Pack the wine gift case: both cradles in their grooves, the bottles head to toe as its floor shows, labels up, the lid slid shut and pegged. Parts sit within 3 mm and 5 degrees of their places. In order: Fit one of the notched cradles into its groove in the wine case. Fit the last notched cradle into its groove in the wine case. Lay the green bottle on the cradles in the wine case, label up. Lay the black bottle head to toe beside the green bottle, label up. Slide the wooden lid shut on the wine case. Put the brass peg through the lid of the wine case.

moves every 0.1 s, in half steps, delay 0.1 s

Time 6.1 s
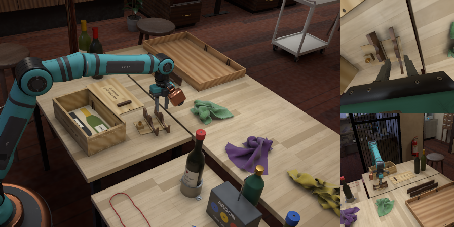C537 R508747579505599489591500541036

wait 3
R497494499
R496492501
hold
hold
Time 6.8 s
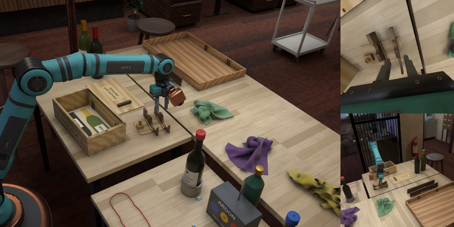C537 R508747579505599489591500541036

hold
R499508498
R499522498
R500542500
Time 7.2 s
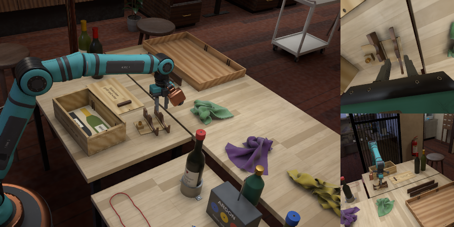C537 R508748579505599489591500541036

R500554500
R498554501
R497542499
R497522499
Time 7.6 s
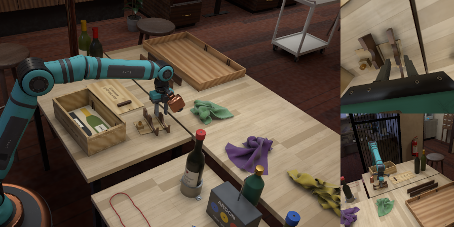C537 R509757579505599489591500541036

R497508499
hold
hold
R498496501500500500464
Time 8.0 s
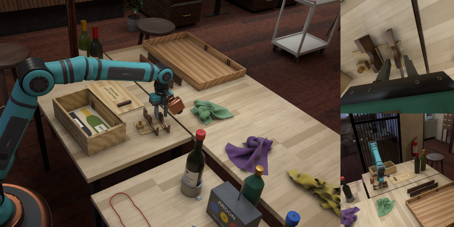C537 R509759579505599489591500541036

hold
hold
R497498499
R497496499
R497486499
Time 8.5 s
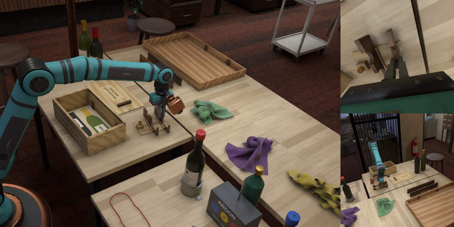C537 R509759579505599489591500541009

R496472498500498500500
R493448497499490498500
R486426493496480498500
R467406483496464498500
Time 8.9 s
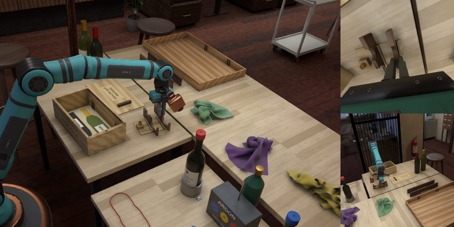C537 R508752579506599489589500546010

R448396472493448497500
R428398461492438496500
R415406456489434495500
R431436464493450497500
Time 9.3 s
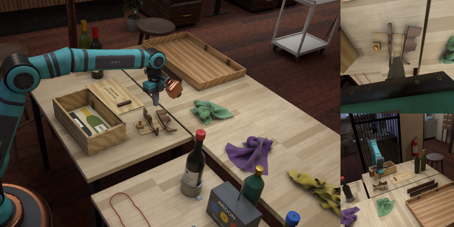C537 R499737574511599487572501569000

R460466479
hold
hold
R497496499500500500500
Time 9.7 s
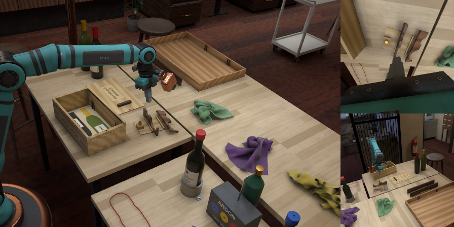C537 R493731570514598487559502581000

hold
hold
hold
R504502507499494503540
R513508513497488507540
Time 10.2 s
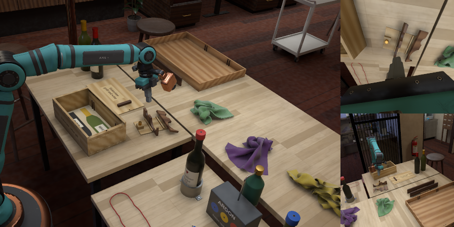C537 R493731570514598487559502581000

R531520525497474514540
R545528535496462522540
R556536544497448528540
R559540549498440533540
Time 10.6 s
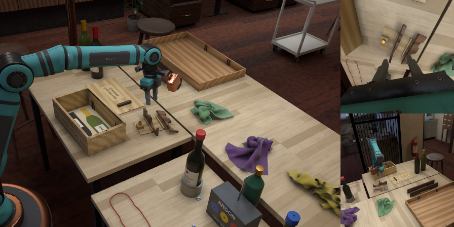C537 R497734574508599487547507588058

R557540546501436533524
R553540544503434534500
R549540537507434536500
R543540536509434535500
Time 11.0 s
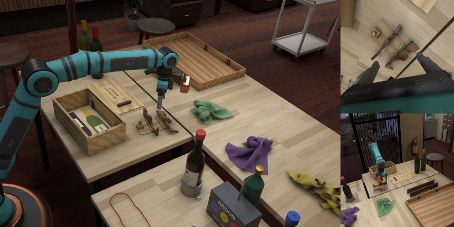C537 R508742582493599487510514599102

R534542530511438534500
R526540524513444530500
R514538514510460522500
R506534506507474514500
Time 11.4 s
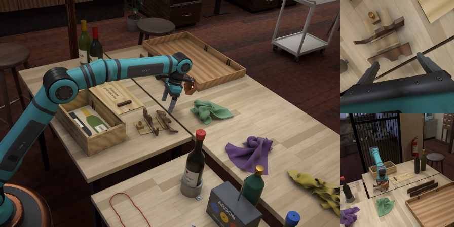C537 R516750588476596487466504594102

R499524503
R497512499
hold
hold
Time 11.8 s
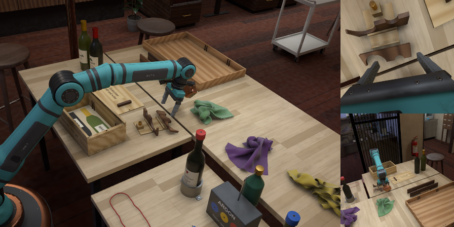C537 R516755589473595487458500591102

hold
R498504501499500503500
R498514501497500507500
R500532500493500514500
R499544498490500521500
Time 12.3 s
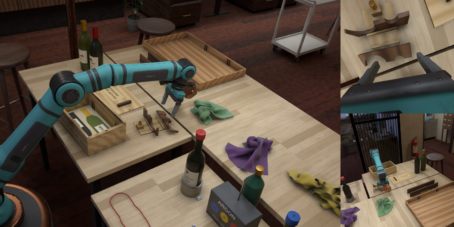C537 R516756589471595487459500591102

R500546500490500521500
R497540499492500517500
R497528499495500511500
R497518499
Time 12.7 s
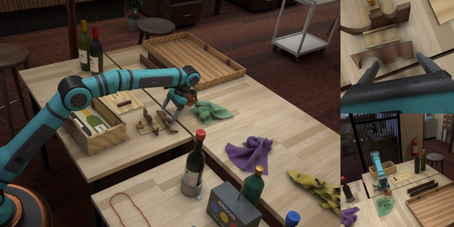C537 R516765589460590482459500591102

R497510499
R497502499
hold
hold
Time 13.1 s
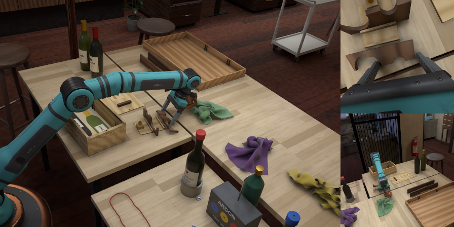C537 R516767589458589481459500591102

R497498499500500500460
R497498499500500500460
R497498499500500500460
R497498499500500500490
R497498499500500500490
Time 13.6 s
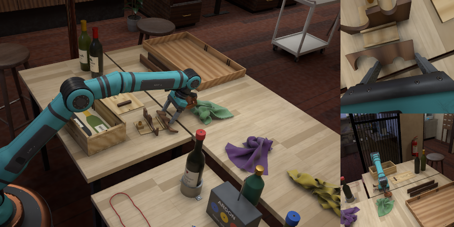C537 R516767589458589481459500591090

R497498499500500500490
R497492499
R498482501
R491466504498502497500
R478450510492502491500
R455442518482504483500
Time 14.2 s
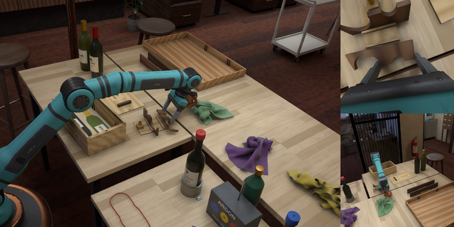C537 R516765589458589481459500591090

R429440530470508472500
R408444539464510464500
R396446543462508458500
R392450543466506456500
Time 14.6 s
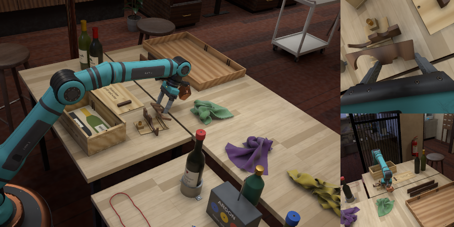C537 R506755594470590469464520591090

R391454542468504456500
R391456542473502453500
R390458540476500453500
R388458541481498450500
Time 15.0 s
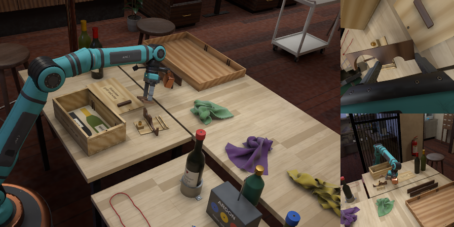C537 R488748601492587451476546586090

R388462541484496451500
R387464539487494448500
R386468538492492448500
R385470536496490447500
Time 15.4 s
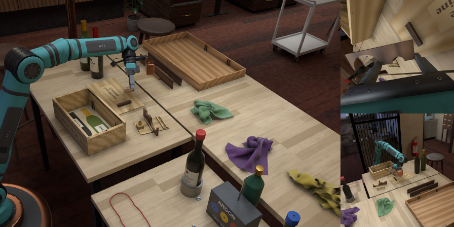C537 R468741608519579442491560579090

R385472536501486447500
R383474534504484449500
R383476534507482450500
R382480533510480450500
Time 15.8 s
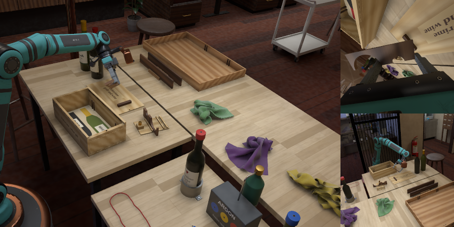C537 R448736615548568444505562579090

R381484531516476451500
R380488529519472453500
R378490526523470456500
R377496524526466456500
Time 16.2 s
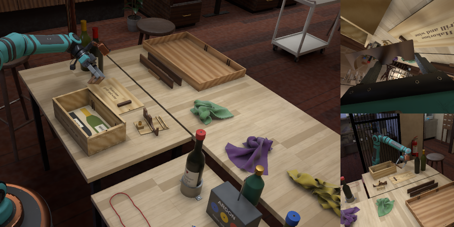C537 R428734621573553457511552584090

R376500523528464460500
R375506521531460463500
R375510518534458468500
R375518514536456471500
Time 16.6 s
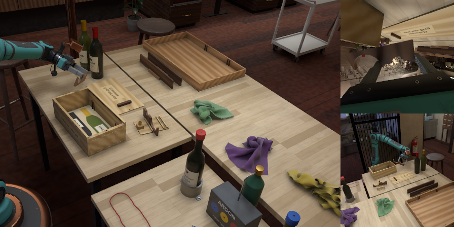C537 R406733626592536483504535593090

R376524508538452475500
R377534503537450480500
R378542497538450484500
R385550490533456488500
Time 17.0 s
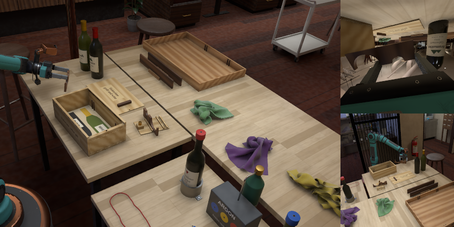C537 R383738629597519516481515597090

R397558482527466489500
R423562482517480493500
R452558486508490497500
R479544490
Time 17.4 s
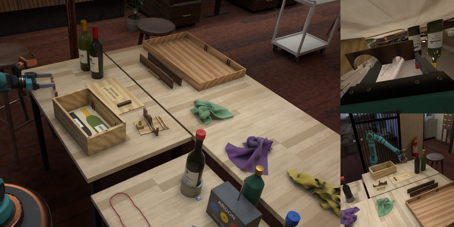C537 R363749627591507541459500591090

R494528494
R499514496
hold
hold
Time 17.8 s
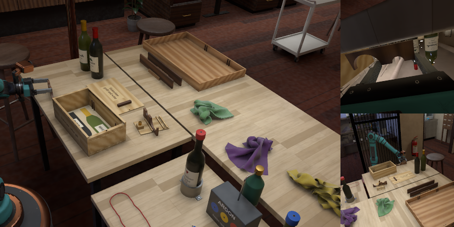C537 R362754626591507541459500591090

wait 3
R503498498
R505498497
hold
hold
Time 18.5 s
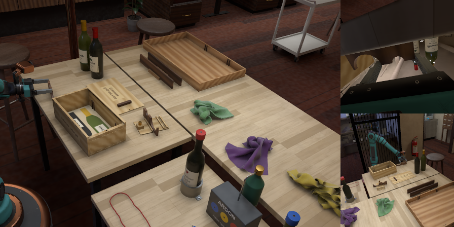C537 R362754626591507541459500591090

hold
R499504498499500498500
R499508498498500497500
R499512498
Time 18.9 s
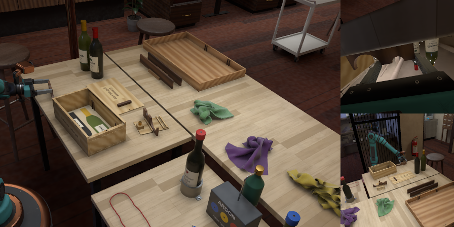C537 R362755626591507541459501591090

R499510498
hold
hold
hold
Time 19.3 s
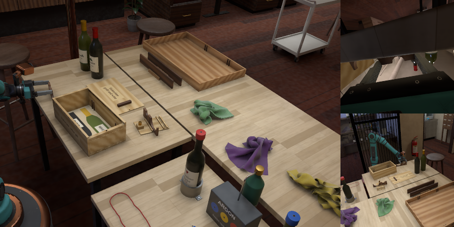C537 R362757626591506541459502591090

R501500497500500500512
R498498497
R491496494
R483494489
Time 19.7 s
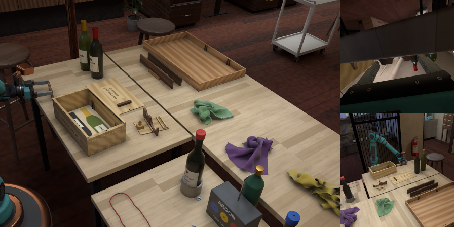C537 R362757626591506541459502591102

R473496484
R466494482
R460480479501504502500
R461464478503510508500
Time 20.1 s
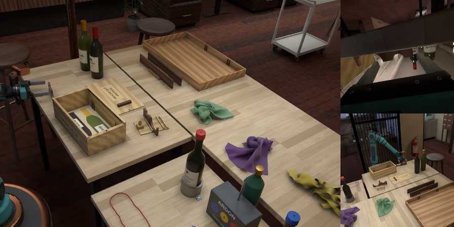C537 R357756624591506541459502591102

R472456480505524518500
R491456482510538529500
R504460488512550540500
R513466491514554543500
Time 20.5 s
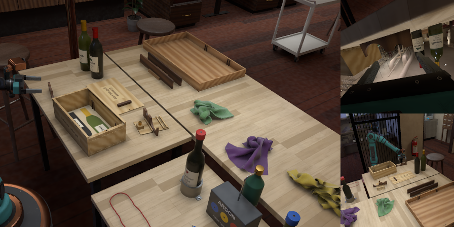C537 R353750621595516527474494596102

R516470492517554547500
R519474492518554545500
R520478494518554545500
R520482494518554545500
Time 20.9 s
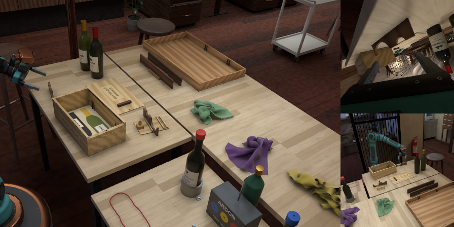C537 R356744619590544496514481597102

R521486496519552547500
R520488494522550548500
R521490496523548549500
R519492497525548548500
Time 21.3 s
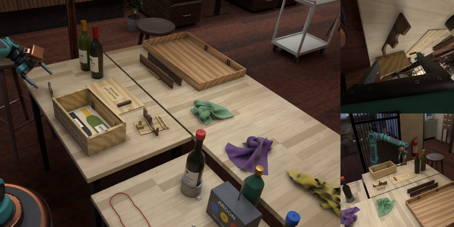C537 R359743619572566479545478587102

R518496498526548550500
R518500498528546549500
R517504496528544549500
R516506499529544548500
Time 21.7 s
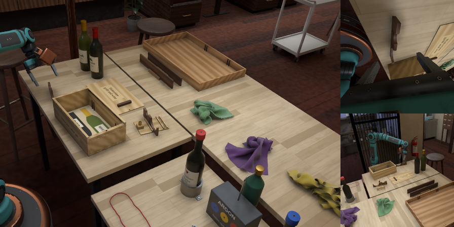C537 R363743619542588476573484566102

R512510499529540548500
R508514502529536543500
R504518499521524532500
R502522499512514518500
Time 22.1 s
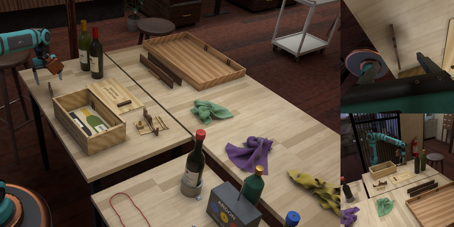C537 R365745619511598486589497545102

R501520497
hold
hold
hold
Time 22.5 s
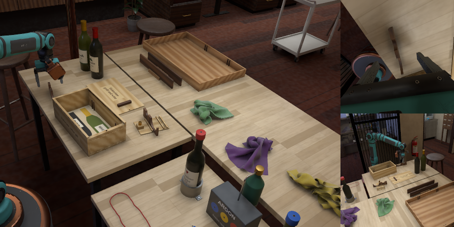C537 R365749619505599489591500541102

R499510498500500500460
R499522498500500500460
R499542498500502500460
R499554498500502500460
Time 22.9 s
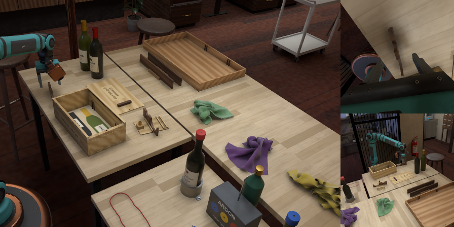C537 R365751619505599489591500541069

R501552497500500500475
R501540497
R501522497
hold
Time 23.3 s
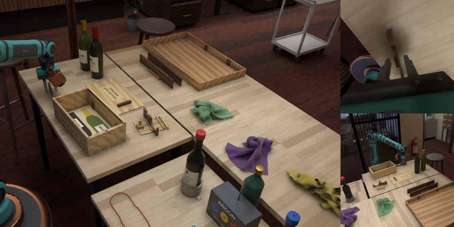C537 R365760619505599488591500541036

hold
hold
R499496498502500499464
hold
hold
